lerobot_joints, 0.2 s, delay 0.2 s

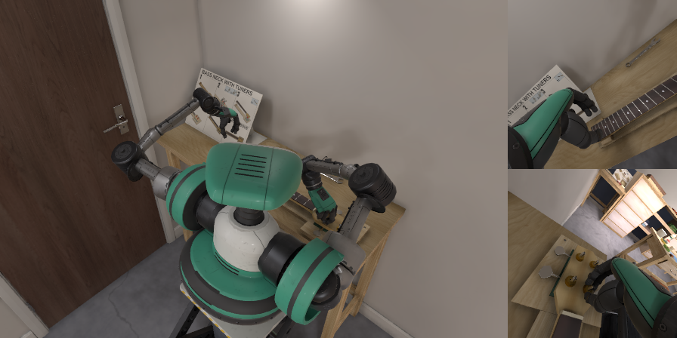R joints 120 -3 -124 86 115 -97 172, 426 -14 921, 0 1 -100, -14 -99 -1, 9, tips 15 35 124, 24 60 125, 6 58 125, -10 43 56, -22 41 51. L joints 112 103 -84 114 88 -75 11, 417 463 1080, -1 0 -100, -100 1 1, 33, tips 15 -23 124, 23 -71 125, 6 -71 125, -10 -40 66, -21 -39 60. Torso joints 248. Base. Camera -370 -400 1890, 56 51 -65, 68 -73 0
{"right_j1.pos": 120.1, "right_j2.pos": -2.7, "right_j3.pos": -123.6, "right_j4.pos": 85.7, "right_j5.pos": 114.9, "right_j6.pos": -96.8, "right_j7.pos": 172.3, "right_grip.pos": 10, "right_thumb_x.pos": 14.8, "right_thumb_y.pos": 34.6, "right_thumb_z.pos": 123.9, "right_index_x.pos": 24.5, "right_index_y.pos": 59.6, "right_index_z.pos": 125.0, "right_middle_x.pos": 6.3, "right_middle_y.pos": 58.3, "right_middle_z.pos": 124.7, "right_ring_x.pos": -10.0, "right_ring_y.pos": 43.1, "right_ring_z.pos": 55.8, "right_little_x.pos": -21.7, "right_little_y.pos": 41.4, "right_little_z.pos": 50.9, "left_j1.pos": 112.0, "left_j2.pos": 102.9, "left_j3.pos": -84.0, "left_j4.pos": 113.8, "left_j5.pos": 88.5, "left_j6.pos": -74.5, "left_j7.pos": 10.9, "left_grip.pos": 35, "left_thumb_x.pos": 14.7, "left_thumb_y.pos": -22.6, "left_thumb_z.pos": 124.4, "left_index_x.pos": 23.5, "left_index_y.pos": -71.1, "left_index_z.pos": 125.4, "left_middle_x.pos": 6.0, "left_middle_y.pos": -70.6, "left_middle_z.pos": 125.2, "left_ring_x.pos": -9.6, "left_ring_y.pos": -40.4, "left_ring_z.pos": 66.3, "left_little_x.pos": -21.4, "left_little_y.pos": -39.4, "left_little_z.pos": 59.8, "t1.pos": 248.0, "forward.pos": 0.0, "left.pos": 0.0, "turn_left.pos": 0.0}

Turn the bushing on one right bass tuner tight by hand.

{"right_j1.pos": 122.7, "right_j2.pos": -0.9, "right_j3.pos": -122.5, "right_j4.pos": 91.8, "right_j5.pos": 109.4, "right_j6.pos": -94.6, "right_j7.pos": 165.4, "right_grip.pos": 8, "right_thumb_x.pos": 14.9, "right_thumb_y.pos": 33.7, "right_thumb_z.pos": 123.9, "right_index_x.pos": 24.4, "right_index_y.pos": 60.9, "right_index_z.pos": 125.0, "right_middle_x.pos": 6.3, "right_middle_y.pos": 59.3, "right_middle_z.pos": 124.7, "right_ring_x.pos": -10.1, "right_ring_y.pos": 43.3, "right_ring_z.pos": 55.7, "right_little_x.pos": -21.4, "right_little_y.pos": 41.4, "right_little_z.pos": 50.9, "left_j1.pos": 112.1, "left_j2.pos": 103.0, "left_j3.pos": -83.9, "left_j4.pos": 114.0, "left_j5.pos": 88.5, "left_j6.pos": -74.6, "left_j7.pos": 10.9, "left_grip.pos": 35, "left_thumb_x.pos": 14.6, "left_thumb_y.pos": -22.4, "left_thumb_z.pos": 124.3, "left_index_x.pos": 23.8, "left_index_y.pos": -71.2, "left_index_z.pos": 124.9, "left_middle_x.pos": 5.9, "left_middle_y.pos": -70.7, "left_middle_z.pos": 125.2, "left_ring_x.pos": -9.6, "left_ring_y.pos": -40.4, "left_ring_z.pos": 66.5, "left_little_x.pos": -21.1, "left_little_y.pos": -39.5, "left_little_z.pos": 59.6, "t1.pos": 248.0, "forward.pos": 0.0, "left.pos": -0.1, "turn_left.pos": 0.0}
